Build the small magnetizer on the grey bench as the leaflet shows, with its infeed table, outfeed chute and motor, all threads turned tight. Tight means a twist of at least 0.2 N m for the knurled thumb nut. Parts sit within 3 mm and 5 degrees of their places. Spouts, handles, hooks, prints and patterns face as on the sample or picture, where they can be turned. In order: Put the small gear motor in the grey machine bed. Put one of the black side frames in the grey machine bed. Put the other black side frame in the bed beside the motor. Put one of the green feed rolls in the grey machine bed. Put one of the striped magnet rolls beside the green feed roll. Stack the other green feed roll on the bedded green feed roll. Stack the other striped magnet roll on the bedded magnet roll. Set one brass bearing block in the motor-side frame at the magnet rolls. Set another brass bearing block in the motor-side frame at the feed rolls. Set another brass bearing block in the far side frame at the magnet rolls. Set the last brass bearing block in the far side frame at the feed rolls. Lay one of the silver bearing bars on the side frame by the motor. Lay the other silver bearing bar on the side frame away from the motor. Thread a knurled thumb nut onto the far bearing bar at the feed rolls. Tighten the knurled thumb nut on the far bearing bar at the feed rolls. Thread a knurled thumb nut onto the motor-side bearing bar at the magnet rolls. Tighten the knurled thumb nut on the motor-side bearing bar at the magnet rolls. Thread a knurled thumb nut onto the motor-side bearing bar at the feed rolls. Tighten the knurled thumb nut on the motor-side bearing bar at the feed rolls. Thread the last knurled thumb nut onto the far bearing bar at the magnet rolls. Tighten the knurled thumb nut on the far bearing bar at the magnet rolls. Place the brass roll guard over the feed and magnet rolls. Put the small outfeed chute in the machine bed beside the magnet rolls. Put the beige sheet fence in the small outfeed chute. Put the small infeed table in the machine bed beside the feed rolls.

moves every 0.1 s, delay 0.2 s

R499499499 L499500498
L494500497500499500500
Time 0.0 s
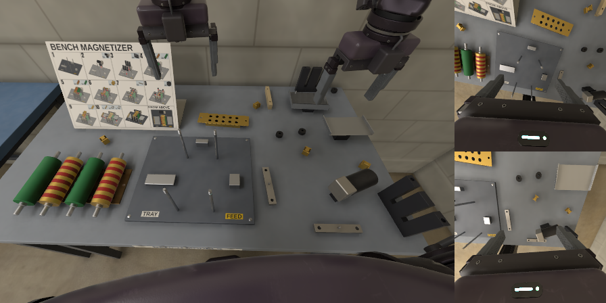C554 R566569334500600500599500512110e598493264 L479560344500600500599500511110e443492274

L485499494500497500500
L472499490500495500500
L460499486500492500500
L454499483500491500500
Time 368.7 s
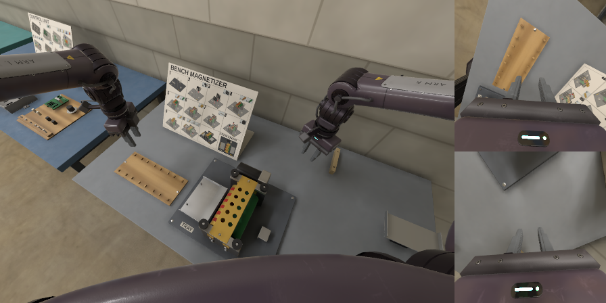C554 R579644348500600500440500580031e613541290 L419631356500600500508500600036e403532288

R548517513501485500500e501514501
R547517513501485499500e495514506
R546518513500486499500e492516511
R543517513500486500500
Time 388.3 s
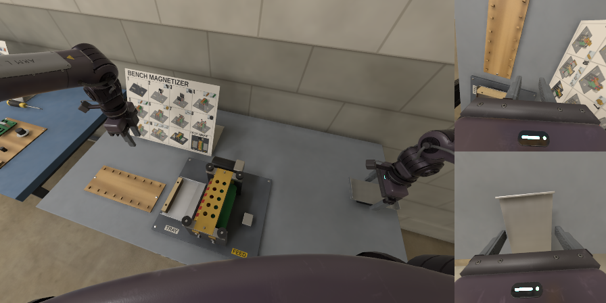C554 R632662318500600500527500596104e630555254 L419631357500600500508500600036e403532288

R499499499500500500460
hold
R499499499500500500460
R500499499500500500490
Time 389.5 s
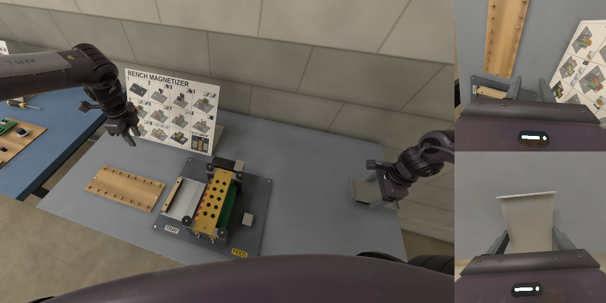C554 R632662318500600500527500596088e631555254 L419631357500600500508500600036e403532288

R497477499500499500500
R487469498500495500500
R476464496500490500500
R466467494500486500500
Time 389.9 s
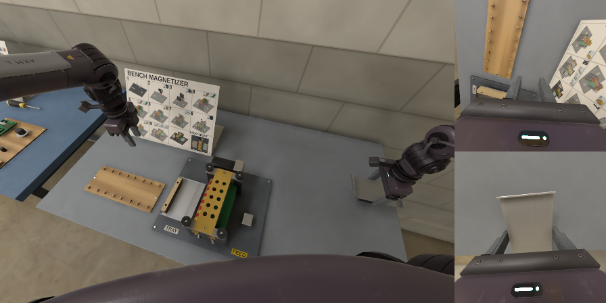C554 R632658318500600500527500596088e630555251 L419631356500600500508500600036e403532288

R459474493500483500500
R456480492500482500500
R454484492500482500500
R452488490500482500500
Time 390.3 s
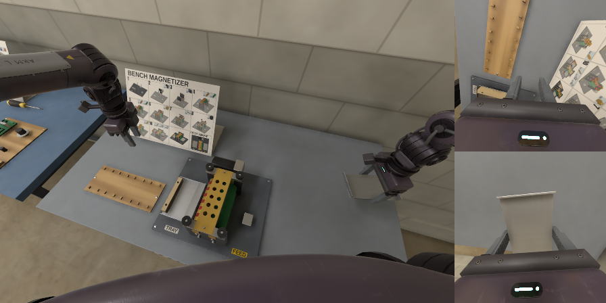C554 R618645316500600500507500600088e631555247 L419631357500600500508500600036e403532288

R451490490500482500500
R450493488500482500500
R450494489500482500500
R450494489500482501500
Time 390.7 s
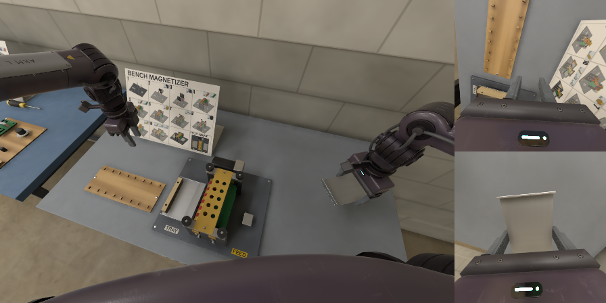C554 R595640312501600500476500597088e631554249 L419631357500600500508500600036e403532288

R449494488500482501500
R449494487500482500500
R449494487500481500500e483490545
R450494488500482500500e479489548
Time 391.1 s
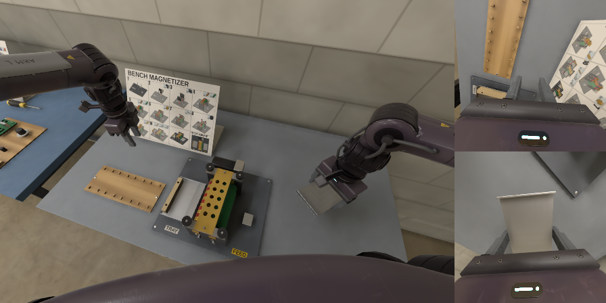C554 R573638307500600500450500587088e629552261 L419631357500600500508500600036e403532288

R450495488500482500500e474488550
R450498488500482501500e465484551
R452501489500482500500e458485551
R454506490500482500500e454493547
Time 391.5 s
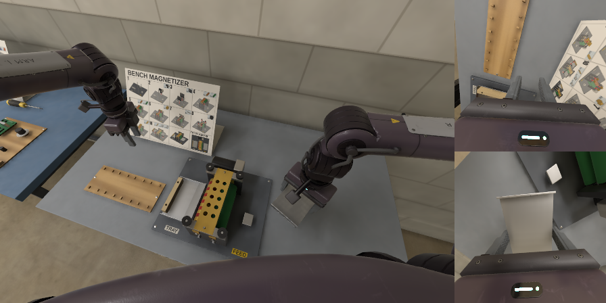C554 R551636302500600500427500569088e620548281 L419631357500600500508500600036e403532288

R455512490500482500500
R457518491500482501500
R460523492500483501500
R470522494500488500500
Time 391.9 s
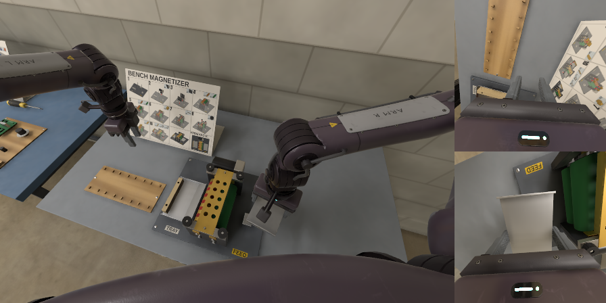C554 R531642298501600500411501546088e601545302 L420631356500600500508500600036e403532288

R482517496500492500500
R493508498
R499501499
hold
